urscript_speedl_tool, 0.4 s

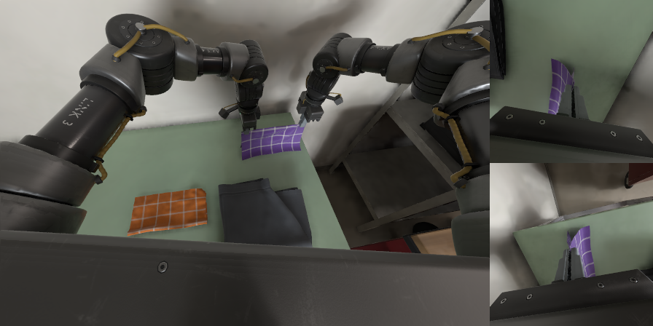R 238 517 517, -1 100 10, 16 10 -98, 2. L 6 516 477, -2 100 10, -17 -10 98, 3. Base. Head 3 58. Camera 1449, 0 85 53, 100 0 0

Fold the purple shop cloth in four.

speedl(in_tool([-0.024, 0.048, -0.093, 0.20, 0.02, 0.10]), a=5) # right
rq_move(252) # right
speedl(in_tool([0.023, -0.029, -0.090, -0.20, -0.01, 0.11]), a=5) # left
rq_move(244) # left
set_base([0.000, 0.000, 0.000])
set_head([0.00, 0.00])
